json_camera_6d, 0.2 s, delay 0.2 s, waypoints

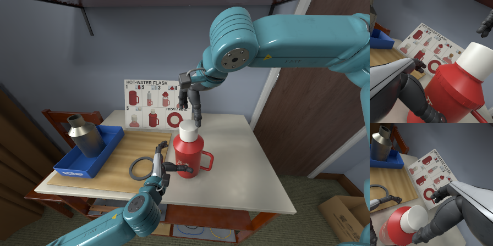R 16 -30 388, -1 79 61, -42 -56 72, 90, tips 15 -6 124, 21 100 125, 4 99 125. L -23 122 479, 73 -16 67, 65 46 -60, 96, tips 15 36 106, 21 -126 109, 4 -123 114. Base. Head -20 37. Camera 511, 0 -79 -61
{"right": {"position": [0.016, -0.030, 0.388], "rotation": [-0.907, 0.247, -0.341, -0.421, -0.558, 0.715], "gripper": 0.090, "thumb": [0.015, -0.006, 0.124], "index": [0.021, 0.100, 0.125], "middle": [0.004, 0.099, 0.125]}, "left": {"position": [-0.023, 0.122, 0.479], "rotation": [0.209, -0.872, -0.442, 0.654, 0.461, -0.600], "gripper": 0.096, "thumb": [0.015, 0.036, 0.106], "index": [0.021, -0.126, 0.109], "middle": [0.004, -0.123, 0.114]}, "base": [0.000, 0.000, 0.000], "head": [-0.345, 0.654]}

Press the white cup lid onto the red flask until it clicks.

{"right": {"position": [0.016, -0.041, 0.380], "rotation": [-0.906, 0.254, -0.339, -0.424, -0.551, 0.719], "gripper": 0.091, "thumb": [0.015, -0.006, 0.124], "index": [0.021, 0.099, 0.125], "middle": [0.004, 0.099, 0.125]}, "left": {"position": [-0.071, 0.125, 0.431], "rotation": [0.208, -0.871, -0.444, 0.654, 0.462, -0.599], "gripper": 0.096, "thumb": [0.016, 0.034, 0.109], "index": [0.021, -0.126, 0.109], "middle": [0.005, -0.127, 0.111]}, "base": [0.000, 0.000, 0.000], "head": [-0.343, 0.654]}
